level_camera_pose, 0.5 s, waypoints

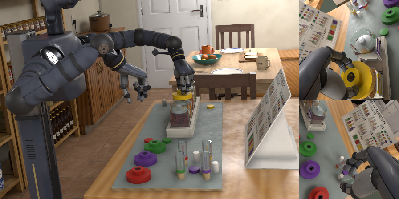R -80 383 1361, 0 100 0, 86 0 51, 24, tips 15 27 124, 24 66 125, 6 66 125, -10 40 66, -21 39 60. L 107 496 1840, -1 100 1, -35 -2 94, 35, tips 15 -20 124, 25 -70 125, 6 -70 125, -10 -43 56, -22 -42 51. Base. Camera 669, -2 28 96, 100 8 0
R480596590500600500586500551024t500500500i500500500m500500500r500500500l500500500 L527624710499600501465498594035t500500500i500500500m500500500r500500500l500500500 B500500500

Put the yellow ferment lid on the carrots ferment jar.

R480596590500600501586500551024t500499500i500501500m500499500 L526625710500600502558498581020t503467489i497518495m500516494
